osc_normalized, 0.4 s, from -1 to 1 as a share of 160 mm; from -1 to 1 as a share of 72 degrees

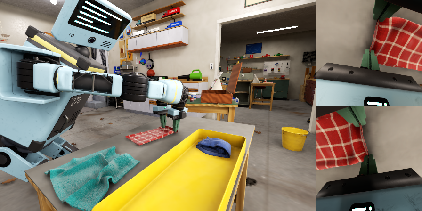R 613 -31 20, -10 8 -99, 81 58 -3, 2. L 558 46 21, 5 -12 -99, -80 -59 3, 2. Base. Camera 449 -814 302, 9 98 -18, 100 -9 -2

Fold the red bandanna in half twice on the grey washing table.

[-0.208, -0.131, 0.244, 0.047, -0.064, -0.005, 1.00, -0.206, -0.129, 0.247, 0.050, -0.065, -0.011, 0.95, 0.000, 0.000, 0.000]
